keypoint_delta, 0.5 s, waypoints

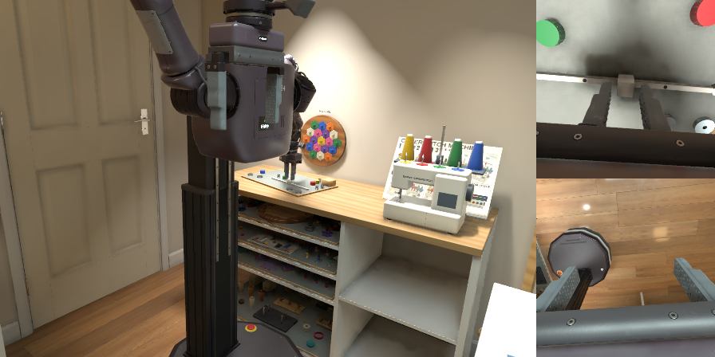R -28 50 535, 0 100 0, -59 0 -80, 110. L 118 442 1738, 0 100 0, 65 0 -76, 32. Base. Camera 1251, 1 25 97, 100 -3 0

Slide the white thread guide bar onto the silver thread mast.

R501500501 L501518501499499499500499500 B500500500
